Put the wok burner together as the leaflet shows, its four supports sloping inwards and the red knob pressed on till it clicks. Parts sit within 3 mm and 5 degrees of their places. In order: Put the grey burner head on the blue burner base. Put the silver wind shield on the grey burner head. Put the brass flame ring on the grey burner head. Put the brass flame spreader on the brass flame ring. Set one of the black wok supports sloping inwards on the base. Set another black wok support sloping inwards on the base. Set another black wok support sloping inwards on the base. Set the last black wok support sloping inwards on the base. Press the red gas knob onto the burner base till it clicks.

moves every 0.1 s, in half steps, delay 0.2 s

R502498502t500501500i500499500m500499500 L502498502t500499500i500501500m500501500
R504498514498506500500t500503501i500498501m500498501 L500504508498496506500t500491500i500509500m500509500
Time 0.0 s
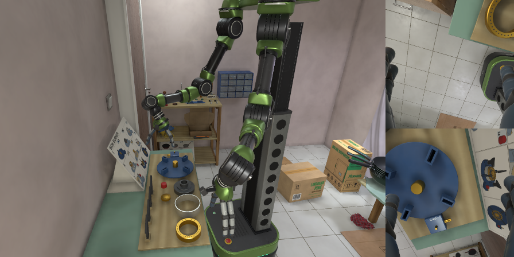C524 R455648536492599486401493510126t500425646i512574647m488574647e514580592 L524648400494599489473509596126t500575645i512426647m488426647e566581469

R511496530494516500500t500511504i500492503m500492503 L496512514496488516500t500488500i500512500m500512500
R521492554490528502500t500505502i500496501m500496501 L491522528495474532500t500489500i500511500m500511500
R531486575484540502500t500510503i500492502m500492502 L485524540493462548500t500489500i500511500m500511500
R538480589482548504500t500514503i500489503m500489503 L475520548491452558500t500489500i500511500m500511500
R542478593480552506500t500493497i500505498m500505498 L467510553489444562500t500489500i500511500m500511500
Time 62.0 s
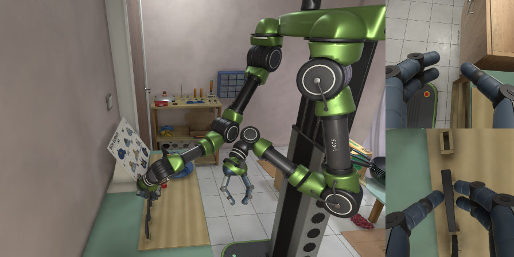C524 R451676459496591541599500510012t500484645i512513646m488514647e538605489 L541637408506574434401500490026t500522645i512479646m488479646e618618393

Rt500505500i500499500m500495500
Rt500501499i500498499m500499499
Rt500510495i500491496m500492496
Rt500519490i500483492m500485492
R500496502t500524486i500479489m500480490
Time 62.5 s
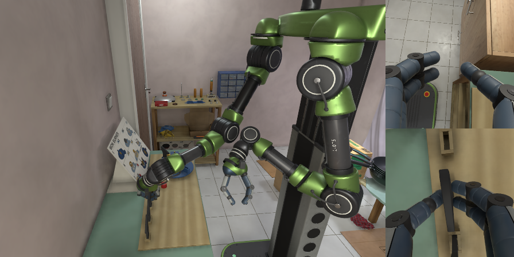C524 R451677459496591541599500510005t500488646i512510647m488510647e538605489 L541637408506574434401500490026t500522645i512479646m488479646e618618393

R502486500i500480490
R500472500498498504500
R496460496498494514500t500522488
R488454494498490526500
R480458490497482540500
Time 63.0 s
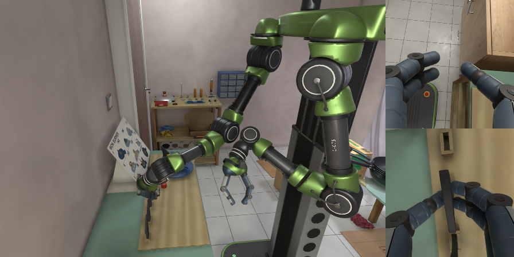C524 R451675459496591541599500510002t500490644i512508646m488509646e539606490 L541637408507574434401500490026t500522645i512479646m488479646e618618393

R476464488495476550500
R474470486493468554500
R474470484491462552500
R478472482491454548500
R482472480491450544500
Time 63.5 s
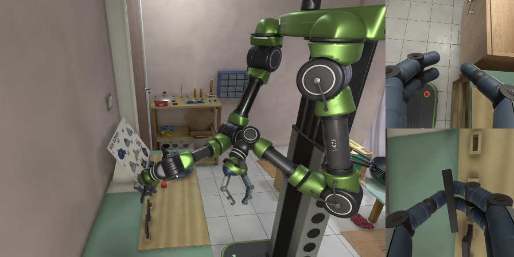C524 R446667457468588536594526522002t500490644i512508646m488509646e549613496 L541637408507574434401500490026t500522645i512479646m488479646e618618393

R488476480493446538500
R494480480495444532500
R502484482497440528500
R506488486496438524500
R512490490498438522500
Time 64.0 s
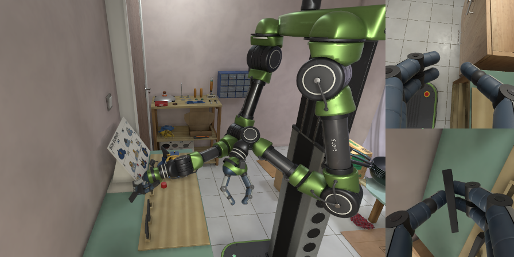C524 R441661451429570508563558552002t500490644i512509646m488509646e560620506 L541637408507574434401500490026t500522645i512479646m488479646e618618393

R516492494498436518500
R520492498500436516500
R522492500500436516500
R522486502498438516500
R522482504500438516500
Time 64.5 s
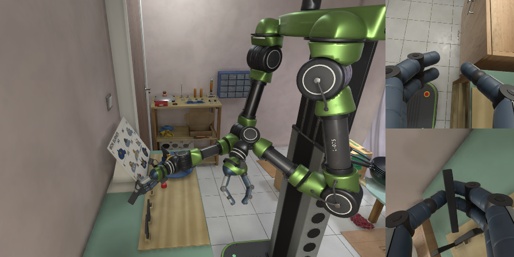C524 R443658447424558471522566572002t500490644i512509646m488509646e565622514 L541637408507574434401500490026t500522645i512479646m488479646e618618393

R526480504502436514500
R528478501506436512500
R532482499510438508500
R534486497516438506500
R538496495524440502500
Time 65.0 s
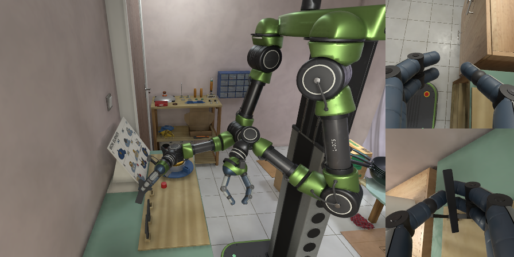C524 R449655446440551438478564573002t500490644i512509646m488509646e560621517 L541637408506574433401500490026t500522645i512479646m488479646e618618393

R538502495530444499500t500521489i500479489m500480489
R538508495536448495500
R536510499542450493500
R532512503546456491500
R528512509548460491500
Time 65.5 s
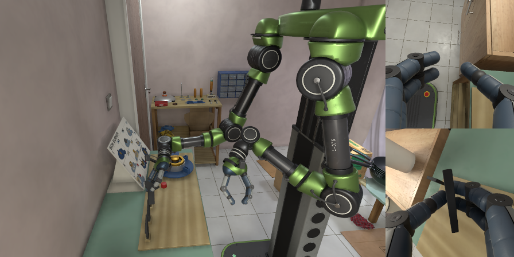C524 R458656445470563428446551567002t500490644i512508646m488509646e548617516 L541637408506574433400500490026t500522645i512479646m488479646e618618393

R522508514542470491500
R516502514536478493500
R510498510522488496500
R504496504
R502498502502498500500
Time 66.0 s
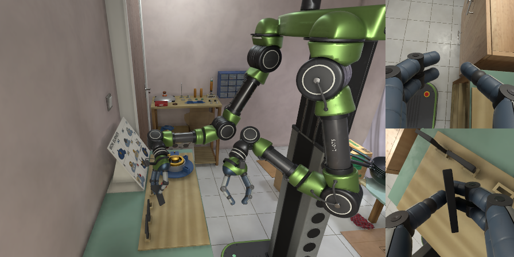C524 R464659447493585448430533563002t500490644i512508646m488509646e539612511 L541637408507574433400500490026t500522645i512479646m488479646e618618393

hold
hold
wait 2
R502496498
hold
hold
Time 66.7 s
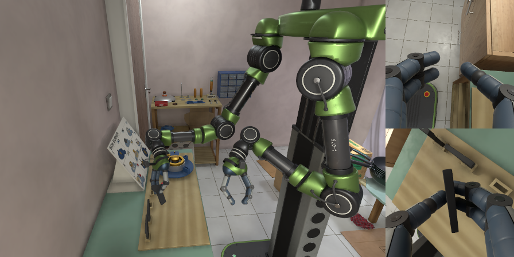C524 R464659448495587451428531563002t500490644i512508646m488509646e538611510 L541637408507574433401500490026t500522645i512479646m488479646e618618393

hold
hold
B500495500
B500485500
R502498504 B500473500
B499463500
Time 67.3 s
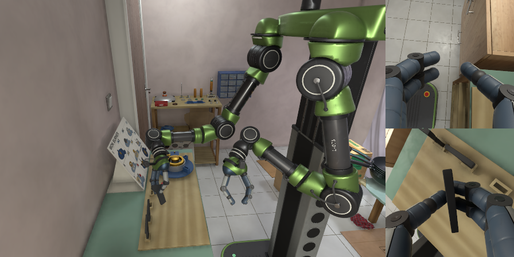C524 R464659448495587452428530563002t500490644i512508646m488509646e538611511 L541637409506575434401500490026t500522645i512479646m488479646e618618393

B499453500
Rt500520490 B499446500
B499441500
B499437499
B499435500
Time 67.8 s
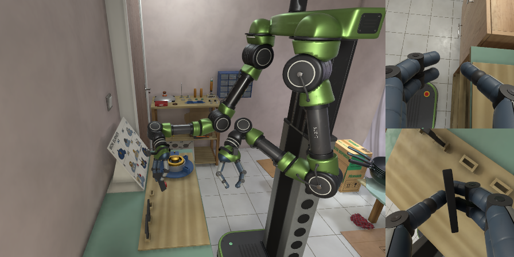C524 R462659473495587451428531563002t500490644i512508646m488509646e536612532 L539637434506574433400500490026t500522645i512479646m488479646e615619415

B499436500
B499439500
B499443500
B500448500
B500456500
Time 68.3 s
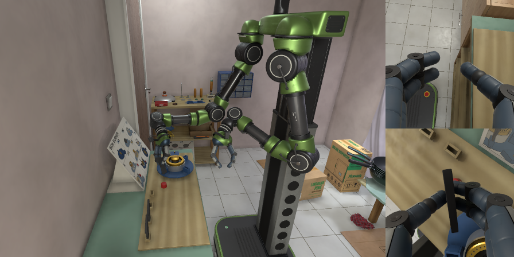C524 R460659505495587451429531563002t500490644i512508646m488509646e533611567 L536637465506574433400500490026t500522645i512479646m488479646e613618449

B500466500
B499477500
B499488500
hold
hold
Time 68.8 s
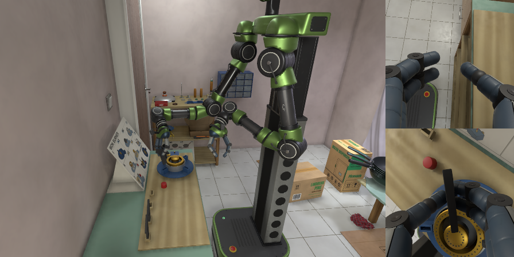C524 R457659527495587451429531563002t500490644i512508646m488509646e531611588 L534637488507574433400500490026t500522645i512479646m488479646e611618471

Ri500478488m500479489
hold
hold
hold
hold
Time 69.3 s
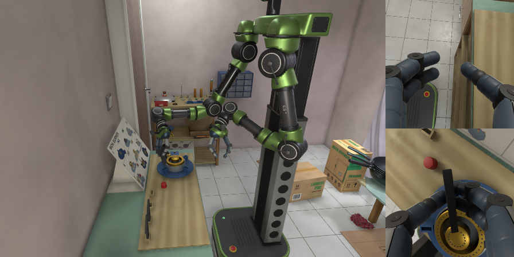C524 R458659526495587451428531563002t500490644i512508646m488509646e531611589 L534637487506574434400500490026t500522645i512479646m488479646e611618472

hold
hold
R502510498
R502520498
R502524498
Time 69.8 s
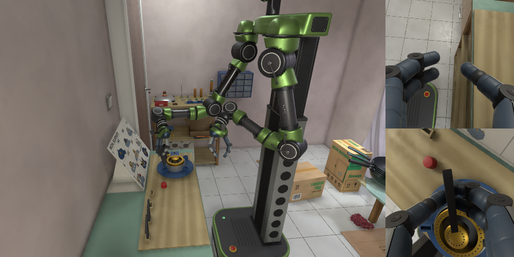C524 R458659527495587451428531563002t500490644i512508646m488509646e531611589 L534637487506574433400500490026t500522645i512479646m488479646e611618472

R500520500
R502512500
hold
hold
hold
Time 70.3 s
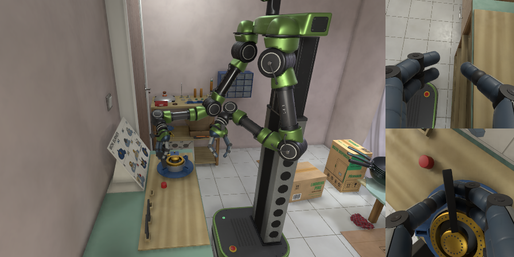C524 R457664526495587451428531563002t500490644i512508646m488509646e530611589 L534637487506574433400500490026t500522645i512479646m488479646e611618472

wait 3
R500496504
hold
hold
R502498502
hold
hold
R502502500500502498500
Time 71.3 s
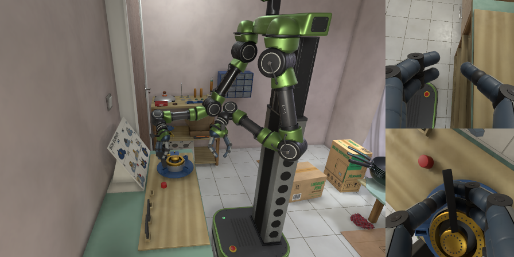C524 R457664527495587451428531563002t500490644i512508646m488509646e530611589 L534637487506574433400500490026t500522645i512479646m488479646e611618472

R500504498
R498506498498502498500t500519491
R500506500
R502508502
R502508502
R498506504
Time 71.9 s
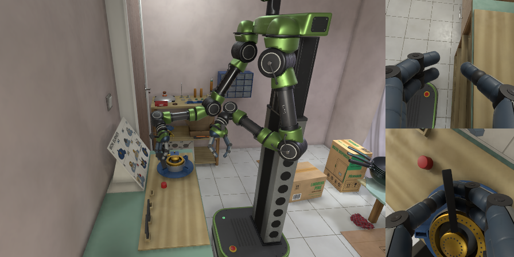C524 R457665526495587451430532563002t500490644i512508646m488509646e529611589 L534637487506574433400500490026t500522645i512479646m488479646e611618472

R496502504
R496502506
R498500506502500502500
R504500500508500510500
R512498492516500520500
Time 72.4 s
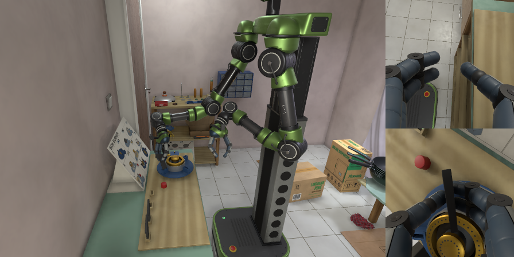C524 R456667527495587451430532563002t500490644i512508646m488509646e529610589 L534637487506574433400500490026t500522645i512479646m488479646e611618472

R522500484527500532500
R526502482531500537500
R520500486523500528500
R512500494
R502498500502500504500
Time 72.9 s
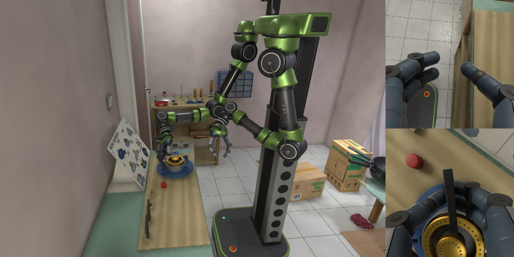C524 R458668525481591463426511566002t500489644i512508646m488508646e537614588 L534637487507574433400500490026t500522645i512479646m488479646e611618472

hold
hold
R508504498506500508500
R514512494512500516500
R514520492510500514500
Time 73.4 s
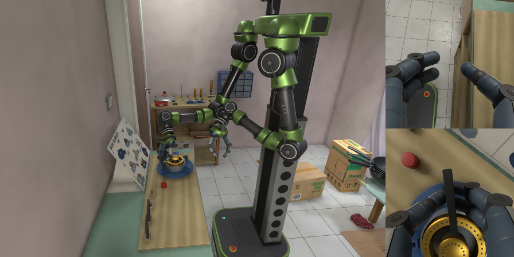C524 R459668524475591468426503567002t500489644i512508646m488508646e540615587 L534637487507574433400500490026t500522645i512479646m488479646e611618472

R508520496506500508500
R504516500
R502512500t500515493i500483491m500484492
Rt500505498i500494498m500495498
Rt500499500i500501500m500501500
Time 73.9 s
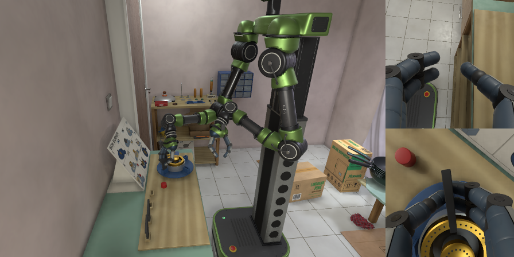C524 R461672523468591473426494567002t500489644i512508646m488508646e543617587 L534637487506574433400500490026t500522645i512479646m488479646e611618472

Rt500498500i500502500m500502500
Rt500497500i500503500m500503500
Ri500503500m500503500
Rt500498500
Ri500504500m500503500
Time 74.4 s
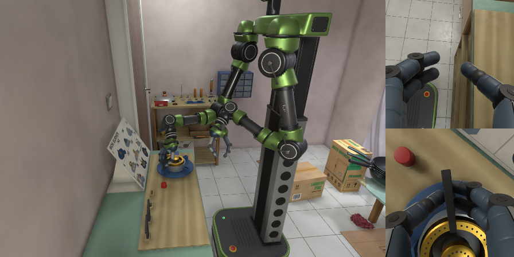C524 R461673523468591473426494567008t500486645i512511647m488511646e543617587 L534637487506574433400500490026t500522645i512479646m488479646e611618472

R502494502t500496501i500506500m500505500 L500500500
R502478502t500496501i500506500m500505500 L486504494
R502458502t500496501m500505500 L466510487
R502434502t500495500i500505500m500505500 L437516473
R502416506502504500500m500504500 L417522460502502500500
R506406524510516498500 L403524448
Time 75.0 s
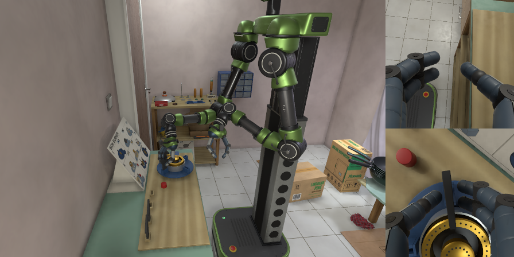C524 R461671523469591473426494567019t500482645i512518647m488517646e543617587 L533637487507574433401500490026t500522645i512479646m488479646e611619474

R513402546518534498500 L401526440502500502500
R523408572526552496500 L399526436502498504500
R530416591530566497500t500503500i500497500m500498500 L401526434
R534426603530574499500t500506498i500495498m500495499 L399524434502500504500
R536434609526578502500t500502500i500498500m500498500 L399526434504500502500
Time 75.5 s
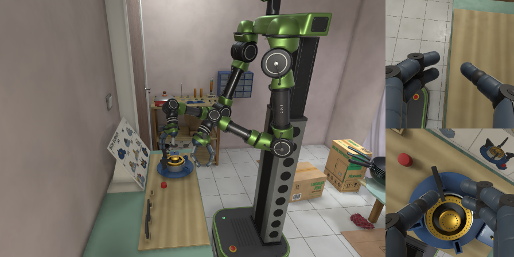C524 R463650530466593488438488578027t500477645i512522647m488522646e546618588 L511643475508575435401501489026t500522645i512479646m488479646e604622487

R538438609522580506500t500507498i500494499m500495499 L397526436504500502500
R538442611520582508500t500498501i500501501m500501501 L397528438506500502500
R540446611518582510500t500498501m500501501 L395526440506500502500
R542448613516582512500 L395526440506502502500
R544450615514580514500i500501500 L395524440506502502500
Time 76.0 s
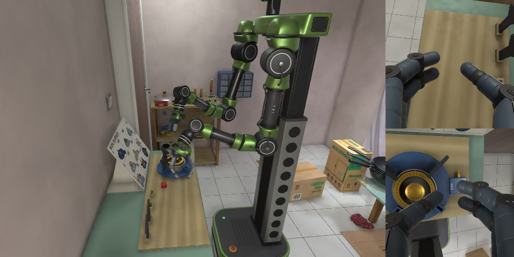C524 R470635555469592525492471595017t500483644i512517646m488517646e554621591 L488650460508577437401501488026t500522645i512479646m488479646e585624493

R544452617512580518500 L399524440506504502500
R546454619512580518500 L405524442506504502500
R548456621514580520500 L415524446506506502500
R548458625516580520500 L431524455
R550460627516580522500 L449526465504504504500
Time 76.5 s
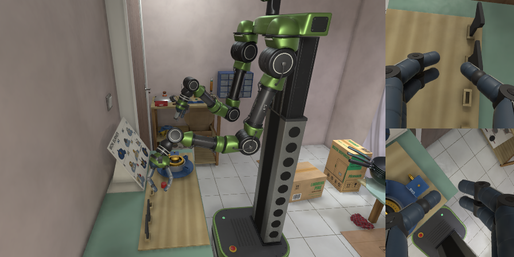C524 R480623581483586549551465579022t500480645i512519646m488519647e561622596 L464656446508580441401501489026t500522645i512479646m488479646e563621490

R554460633518580522500 L472526481
R559460635520580520500 L488522492
R563462639522578518500 L498514500
R565464639524576514500
R567466641526576512500
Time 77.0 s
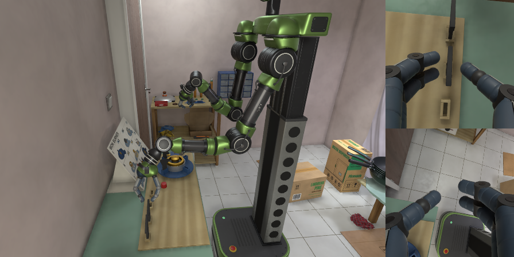C524 R492614610505578562591471529022t500480645i512519646m488519647e566623600 L453662439506582443400500491026t500522645i512479646m488479646e553617487

R571468639524574508500
R575470639522574506500
R579472637520572506500
R583474636518572506500 L502498500
R589478634514570506500
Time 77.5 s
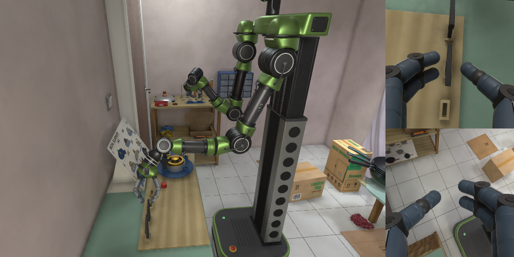C524 R508607641536570562593480469022t500480645i512519646m488519647e567623602 L453663439505582443400500491026t500522645i512479646m488479646e553618487

R594480632510568510500
R598482626508566512500
R596482616508562514500
R594486600508554514500
R584488582508544512500
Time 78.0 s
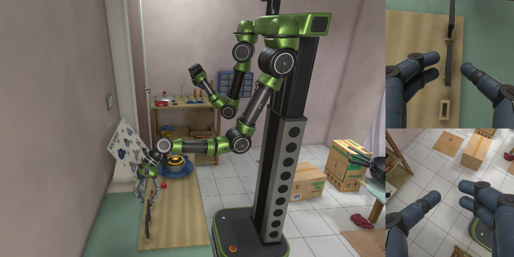C524 R528602669560569541564490424022t500480645i512519646m488519647e561623609 L453663439505582443400500491026t500522645i512479646m488479646e554618487

R573488567508536510500
R559490551506528508500
R547492535504520506500
R528496519502512504500
R514498508
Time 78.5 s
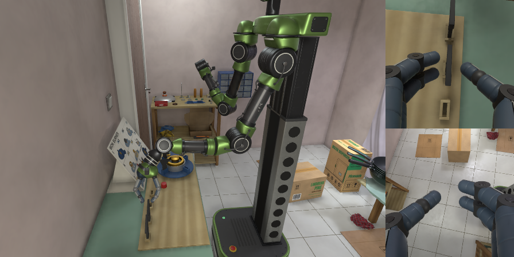C524 R546599687564574522534499406022t500480645i512519646m488519647e559621618 L453663439505582443400500491026t500522645i512479646m488479646e554618487

hold
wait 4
R504500498
hold
hold
hold
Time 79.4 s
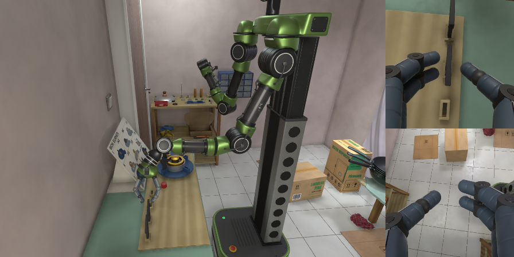C524 R549599689564574519529500404022t500480645i512519646m488519647e559621620 L453663439505582443400500491026t500522645i512479646m488479646e553618487

L502518496
L502540494500498500500
L502556494
L500558496t500496500i500504500m500504500
L502550498t500495500
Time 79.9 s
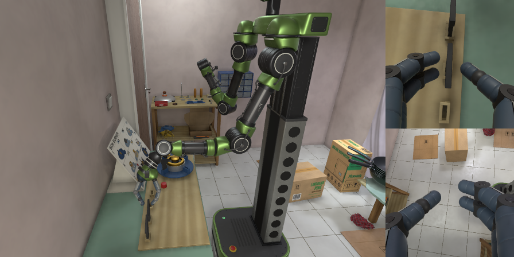C524 R549599689564574519529500404022t500480645i512519646m488519647e559621620 L453667439506582443400500490026t500522645i512479646m488479646e553617487

L502538498i500505500m500505500
L504522500t500495500i500505500m500505500
Lt500495500i500505500m500505500
L502502500t500495500i500505500m500505500
Lt500495500i500505500m500505500
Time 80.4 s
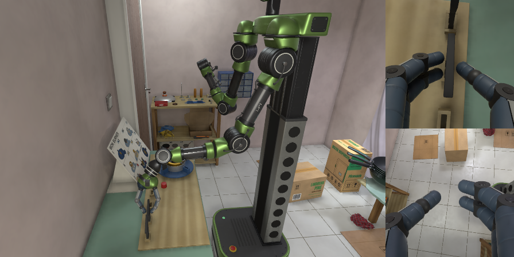C524 R549599689564574520529500404022t500480645i512519646m488519647e559621620 L453677438506582443400500490014t500516645i512485646m488485646e552617487

Lt500495500i500505500m500505500
Lt500501500i500505500m500502500
Lt500495497i500504498m500504498
R502498498 Lt500485493i500510495m500511495
Lt500476486i500516491m500517491
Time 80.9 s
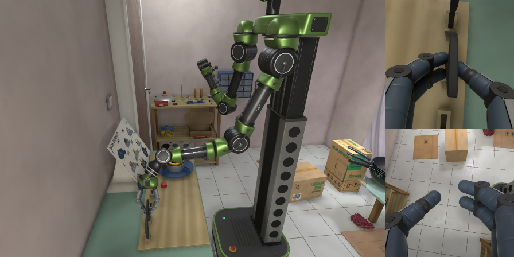C524 R549599689564574519529500404022t500480645i512519646m488519647e559621620 L453677438506582443400500490006t500513646i512491647m488490647e552617487

L502496498t500475486i500518491m500519491
L502486500
L502472502t500477488i500519491m500519491
L504462512500502502500
L509458530498504502500
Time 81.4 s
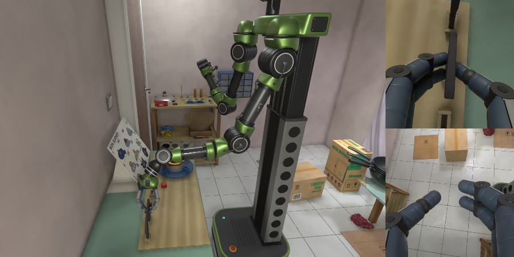C524 R549599689564574520529500404022t500480645i512519646m488519647e559621620 L453676438506582443400500490002t500510644i512491646m488490646e552617487

L519464562496510504500
L530468591496514506500
L538474613496516508500
L542472619498518508500
L546474621498518508500
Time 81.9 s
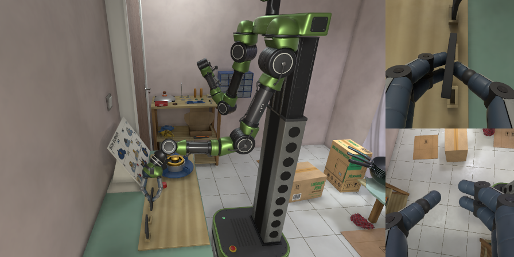C524 R549599689564574520529500404022t500480645i512519646m488519647e559621620 L456669448501581441400498495002t500509644i512491646m488490646e559620490

L548474619500518508500
L548474619502518508500
L548472617504520506500
L548472617506520506500
L548472617506520506500
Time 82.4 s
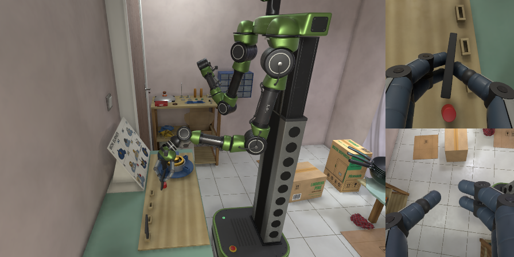C524 R549599689564574520529500404022t500480645i512519646m488519647e559621620 L466662478486580442401490511002t500509644i512491646m488490646e576623494

L548474619508520506500
L546476621508522506500
L546480621508522506500
L544484621508524508500t500478488i500520490m500520490
L544488621508524508500
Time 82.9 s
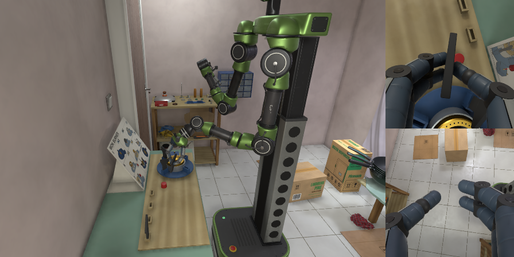C524 R549599689564574520529500404022t500480645i512519646m488519647e559621620 L475657502474582448404485525002t500509644i512491646m488490646e586624493

L542492621508526508500
L542498623506526510500
L544504621506528510500
L544514615506526512500
L540522603504526512500
